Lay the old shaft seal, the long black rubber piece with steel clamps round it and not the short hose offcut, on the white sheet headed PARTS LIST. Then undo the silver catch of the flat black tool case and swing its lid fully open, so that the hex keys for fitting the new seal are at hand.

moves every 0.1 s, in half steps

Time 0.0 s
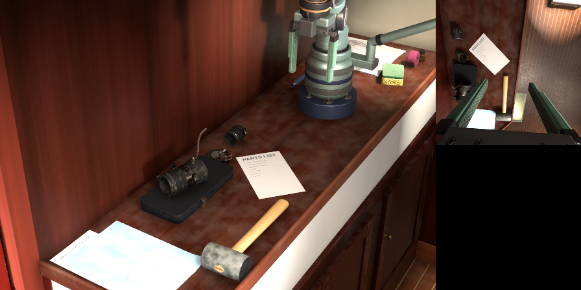C531 R553678617500600501584500445080

hold
R482508499500502500500
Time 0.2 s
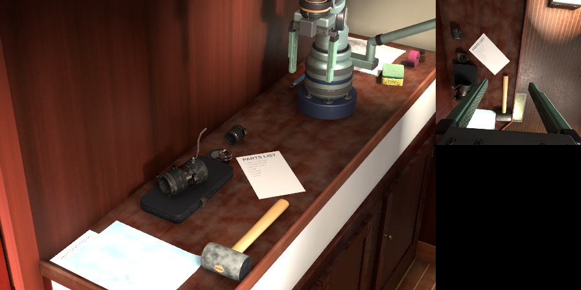C531 R552678617500600501584500445080

R456522499500506500500
R431534496500508500500
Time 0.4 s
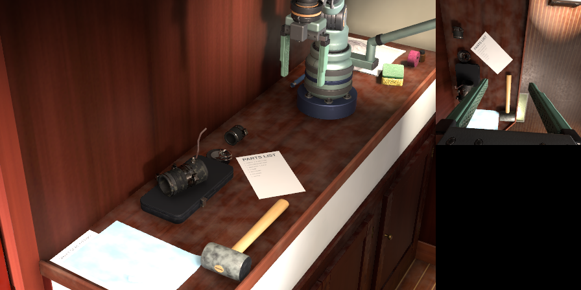C531 R546681617500600501582500443080

R413540495500512500500
R405544496500512500500
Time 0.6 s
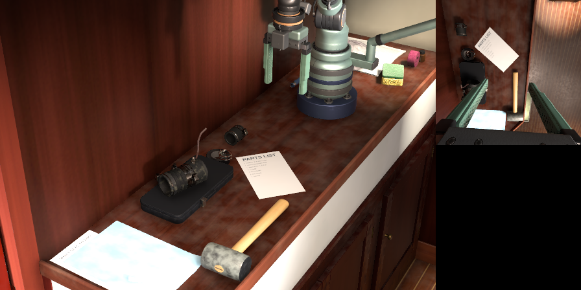C531 R536686617500600501579500439080

R403546495498512501500
R403546495498512501500
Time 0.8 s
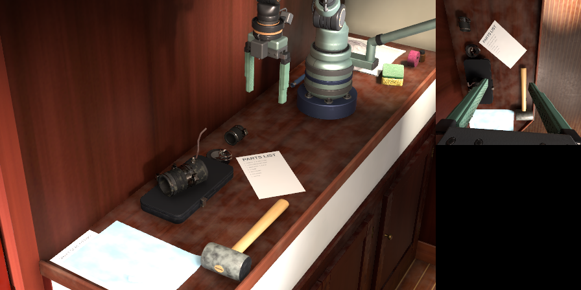C531 R525691616500600501576500435080

R404546494498514501500
R405548496498514501500
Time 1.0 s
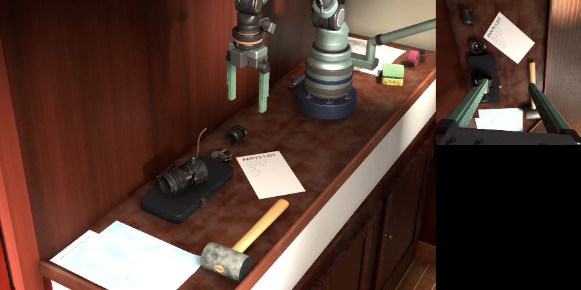C531 R515696616500600500573500431080

R405548496500512500500
R406552493500512500500
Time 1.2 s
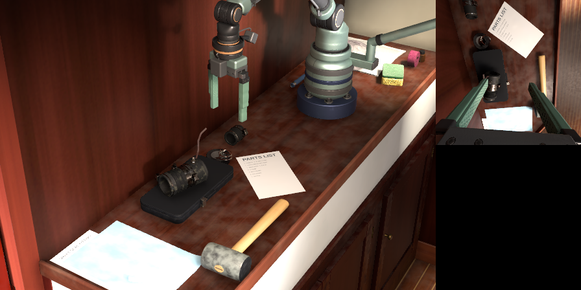C531 R504702615501600501570500428080

R411558494498512501500
R420566494498510501500
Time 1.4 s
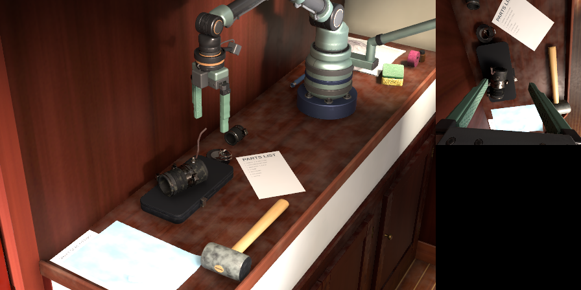C531 R494709615500600501566500425080

R431576496498508501500
R451576497498506501500
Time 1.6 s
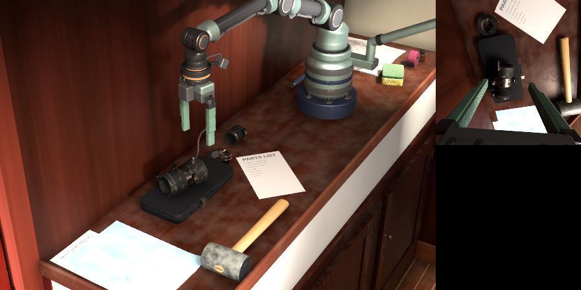C531 R488717615500600501564500423080

R475568497
R490544498
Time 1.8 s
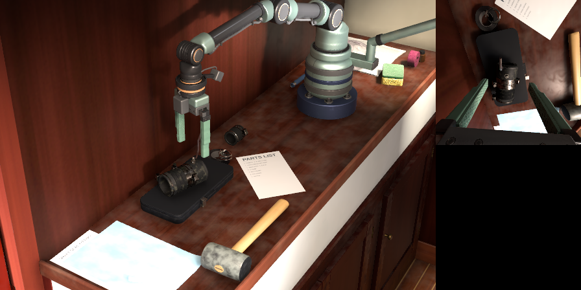C531 R486724615500600500564500423080

R497518499
hold
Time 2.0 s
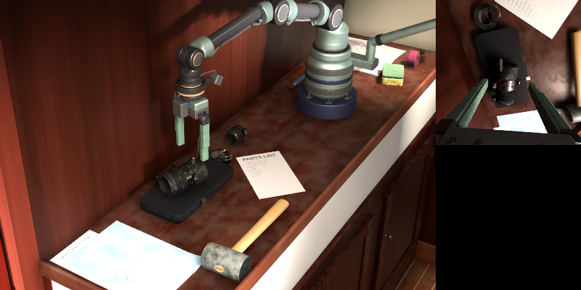C531 R485725615500600500564500423080

hold
R500504500
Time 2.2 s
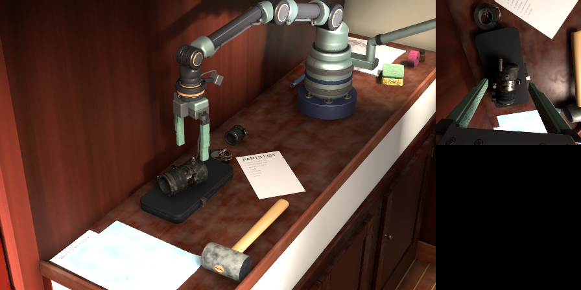C531 R485725615500600500564500423080

R502524506
R505548511
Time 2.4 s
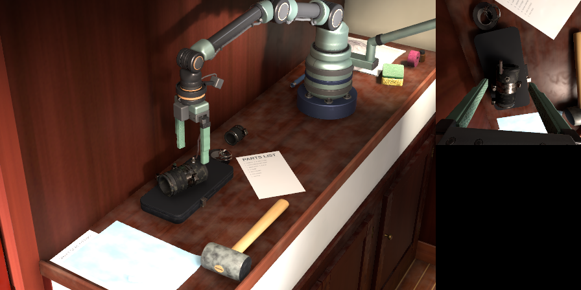C531 R486729616500600500564500423080

R503562507
R502566504
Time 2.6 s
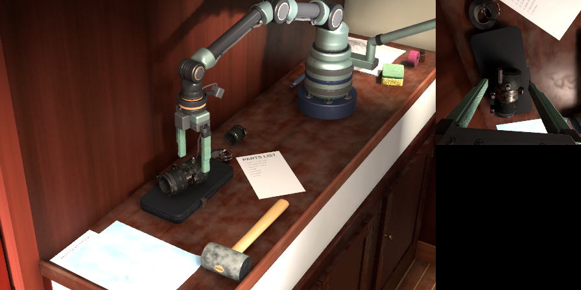C531 R486736616500600500564500423080

R501558502
R500544500500500500460
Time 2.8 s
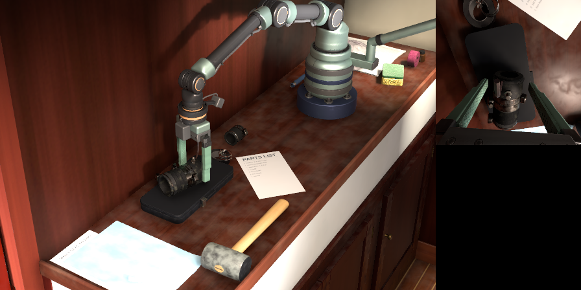C531 R486742617500600500564500423080

R499524498500500500460
R500508500500500500460
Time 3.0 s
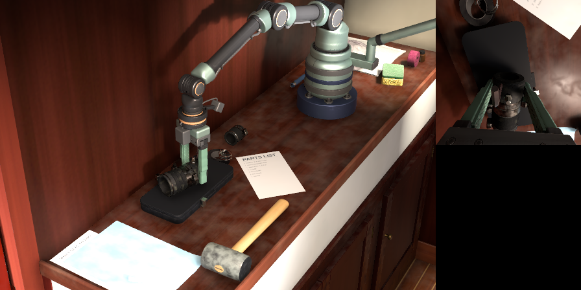C531 R486744616500600500564500423053

R500502500500500500490
R500502500500500500490
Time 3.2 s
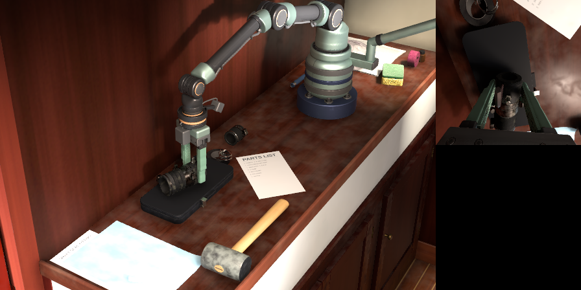C531 R486744616500600500564500423045

R500502500500500500490
R500502500500500500490
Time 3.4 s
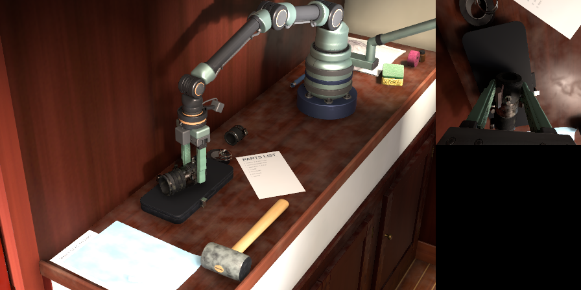C531 R486744616500600500564500423044

R500502500500500500490
R500502500500500500490
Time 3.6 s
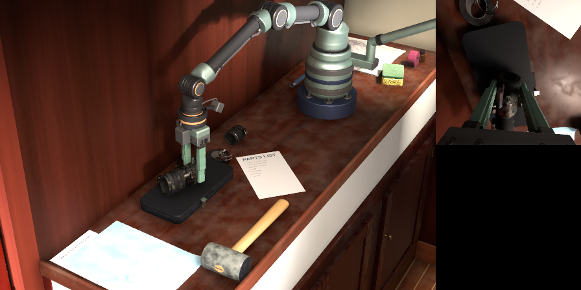C531 R486744616500600500564500423041

R500502500500500500490
R500502500500500500490
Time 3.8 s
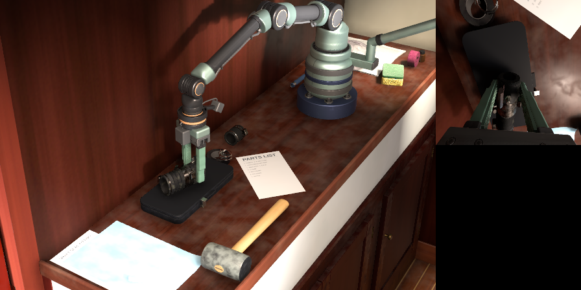C531 R486744616500600500564500423039

R500502500500500500490
R500498500500500500490
R503476501
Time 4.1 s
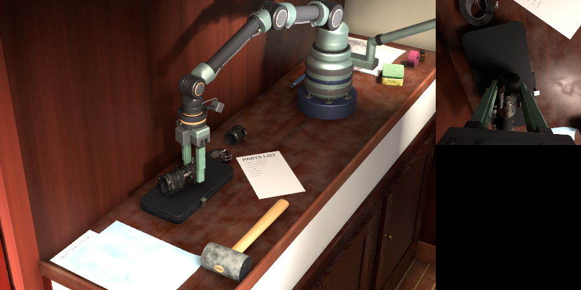C531 R486744617500600500564500423038

R508450503
R527438513498496501500
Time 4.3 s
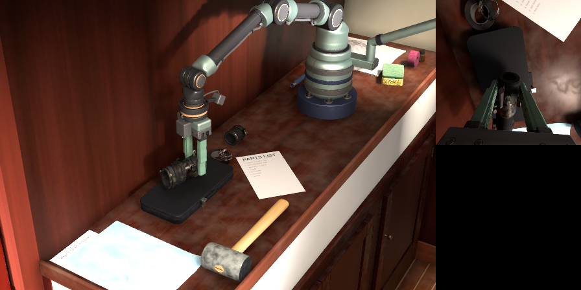C531 R488738617500600500564500423038

R551442524498492501500
R570464532500490500500
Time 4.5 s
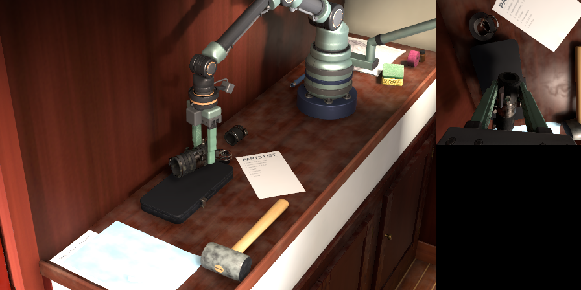C531 R494732620500600500567500425038

R580490536500490500500
R586500540500488500500
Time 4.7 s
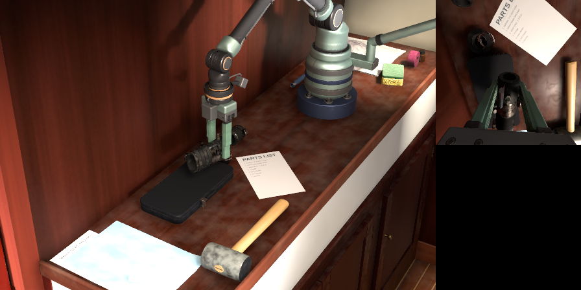C531 R504732624500600499570500428038

R587502542502488499500
R589502543502488499500
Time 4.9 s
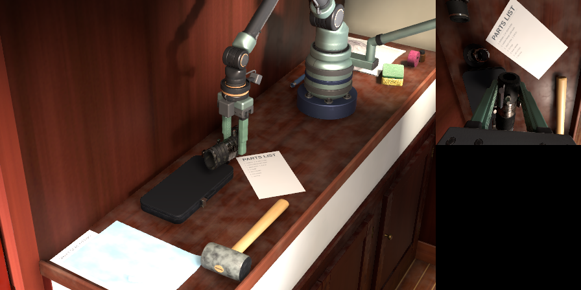C531 R513732629500600500573500432038

R589502543500488500500
R589506541500488500500
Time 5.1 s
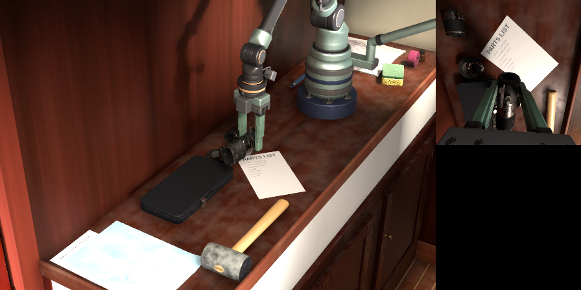C531 R523733634500600499576500435038

R583512539502490499500
R570528532502492499500
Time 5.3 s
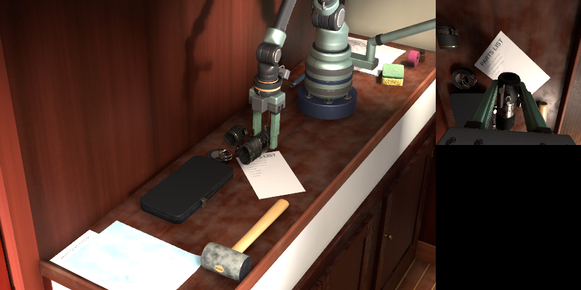C531 R532735638500600500578500438038

R551546524500494500500
R530556516500496500500
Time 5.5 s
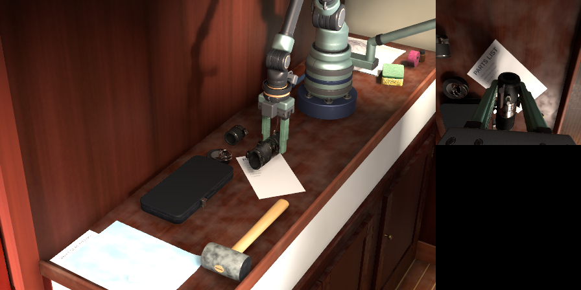C531 R537741640500600500580500440038

R513558505
R504550500
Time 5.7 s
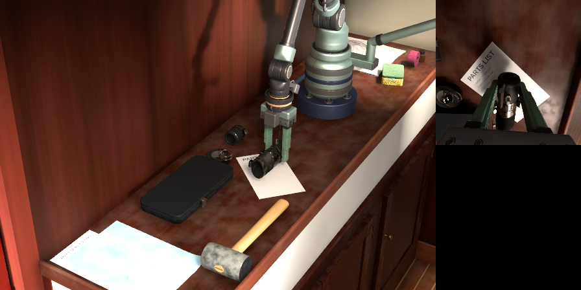C531 R538747641500600501580500440038

R500538500
R500520500
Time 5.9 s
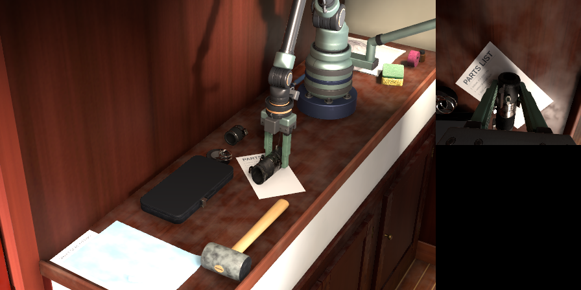C531 R538751641500600500580500440038

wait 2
R500498500500500500500
hold
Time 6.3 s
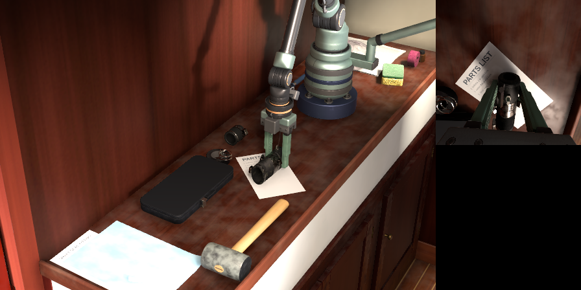C531 R538751641500600500580500440038

hold
hold
R500498500500500500540
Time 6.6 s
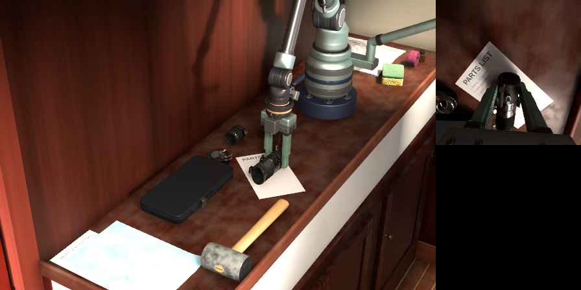C531 R538751641500600500580500440038

R500500500500500500540
R500500500500500500540
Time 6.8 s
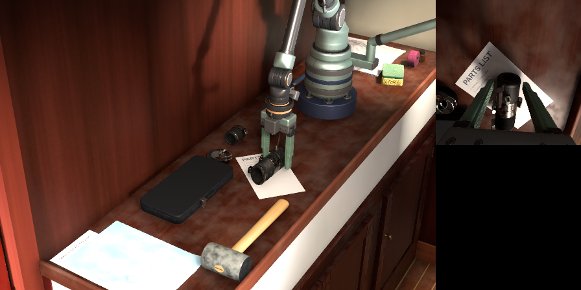C531 R538751641500600500580500440071

hold
hold
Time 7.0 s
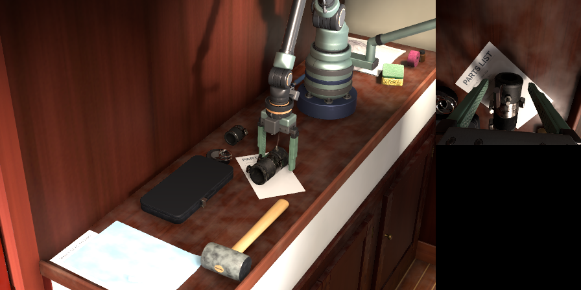C531 R538751641500600501580500440080

R500484500
R500458500498500501497
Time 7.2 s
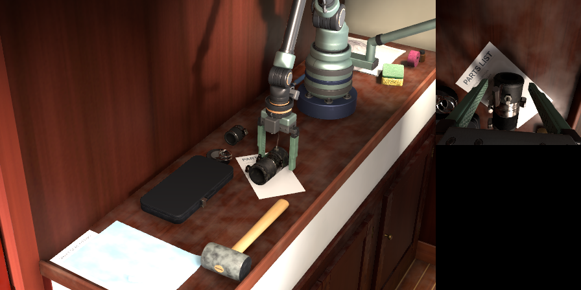C531 R538749641500600500580500440080

R493436494496508502500
R480420484491520504491
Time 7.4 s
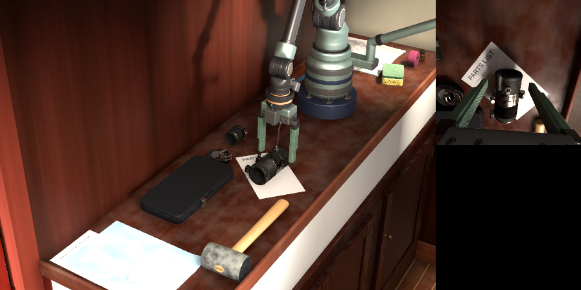C531 R537742640499600499579500438079

R465434469483536507500
R450466453475554508494
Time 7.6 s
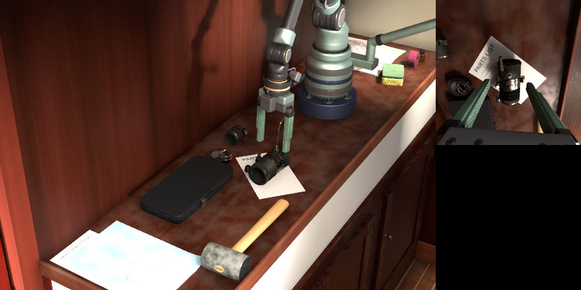C531 R534735637496600493570498428071

R440490445470562506500
R438498444467564505494
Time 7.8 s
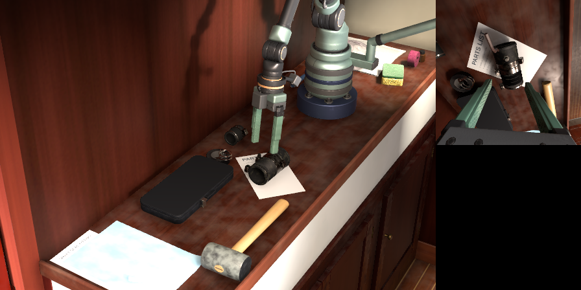C531 R527733631491598484551491415065

R436500444464564502500
R438502445461564501494
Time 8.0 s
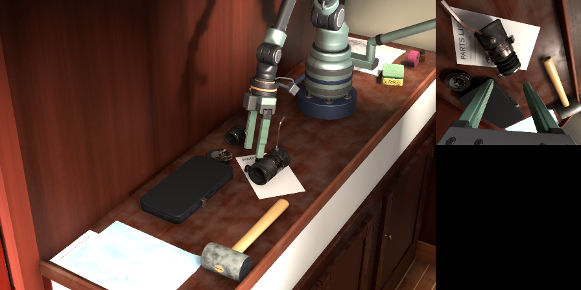C531 R520733625484595474529479407059

R438500445460562497500
R438500445459560495494
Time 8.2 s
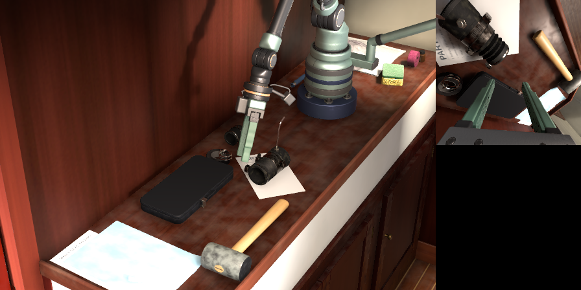C531 R514734618478591464506465407053

R437498448456558492500
R438498450455556491497
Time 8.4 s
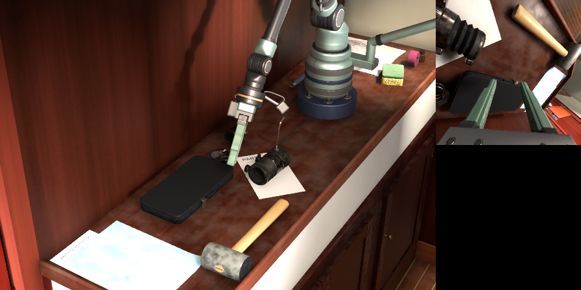C531 R507734613471585456485450415047

R446498453459546489500
R459498463466536490500
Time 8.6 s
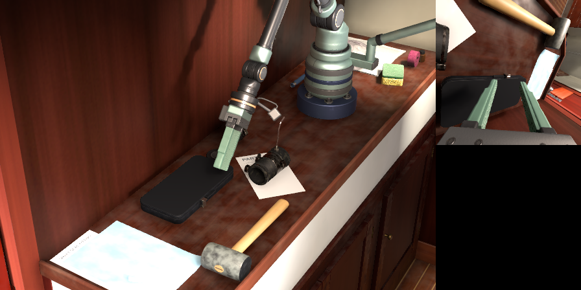C531 R500733607465578449468439428044

R474498478478522494500
R488500492
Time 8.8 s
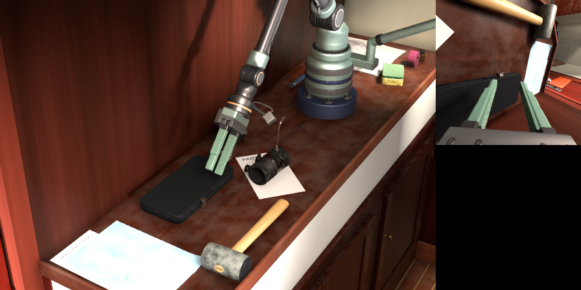C531 R497733604462575445460433437044

R497500499
R500500500500500500500
hold
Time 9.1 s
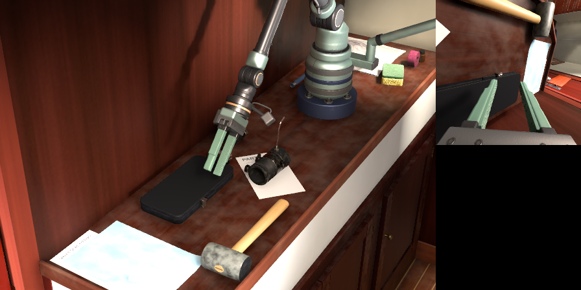C531 R497733604462574445459433438044

hold
R494504490
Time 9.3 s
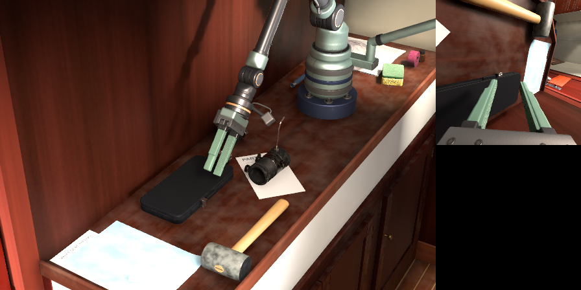C531 R497733604462574445459433438044

R485514474
R478522462
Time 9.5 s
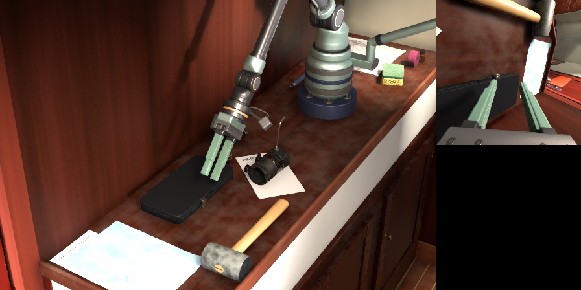C531 R495735600462574445459433438044

R473526457
R478528462
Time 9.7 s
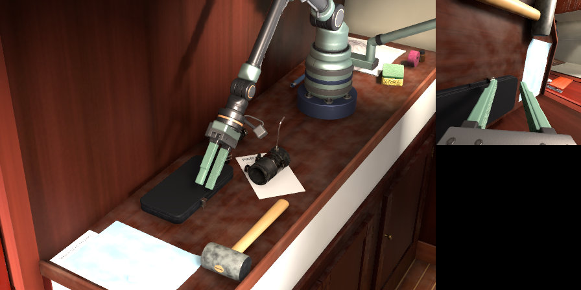C531 R492738596462575445459433438044

R486526476
R493522488
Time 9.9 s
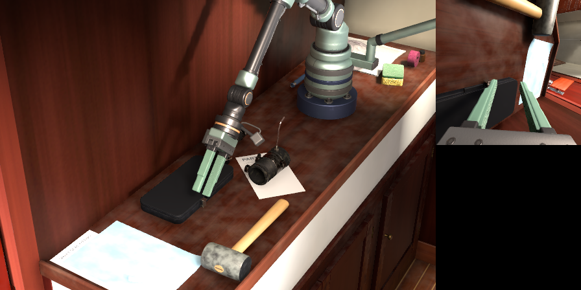C531 R490741594462575445459433438044

R498518494
R503512497
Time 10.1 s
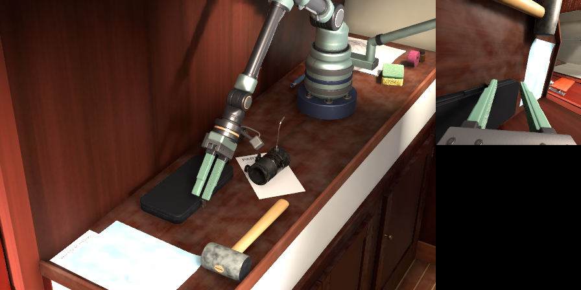C531 R490743593462574445459433438044

R507506497499500498500
R511508495499500498500
